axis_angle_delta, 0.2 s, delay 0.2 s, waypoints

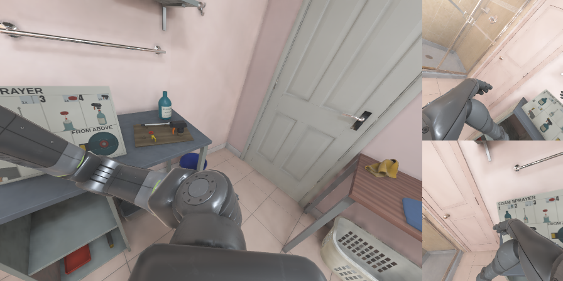R 608 -190 303, 67 46 -58, 57 -82 0, 96, tips 15 -12 123, 21 106 124, 4 106 125, -13 107 122, -28 104 102. L 442 175 125, 36 -92 -18, -93 -36 0, 96, tips 15 12 123, 21 -106 124, 4 -106 125, -13 -107 122, -28 -104 102. Base. Head -86 34. Camera 95 -82 492, -4 -83 -56, -98 -7 18

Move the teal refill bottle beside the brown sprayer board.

right position: -0.7 -0.4 0.4; rotation: 0.50 -0.80 0.32 0.4
left position: -0.4 -0.2 0.3; rotation: -0.51 -0.85 -0.12 0.3
base: -2.0 -4.5 -5.5
